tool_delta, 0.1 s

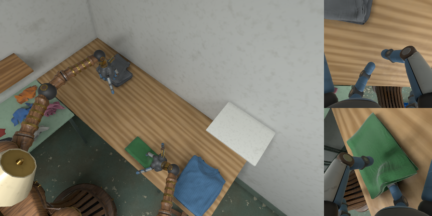R -2 1670 505, -59 64 49, 50 77 -41, 36, tips 0 -27 179, 146 0 158, 0 28 179, -146 0 158. L -330 1468 1088, 14 99 4, 96 -14 24, 28, tips 0 24 179, 146 0 157, 0 -23 178, -146 0 158. Base. Camera 2520, 5 87 49, 100 -6 0

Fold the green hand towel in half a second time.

R500497500500500500501t500500500i500500500m500500501r500500500 L500500500500500500501t500501500i500500500m500500500r500500500 B500500500
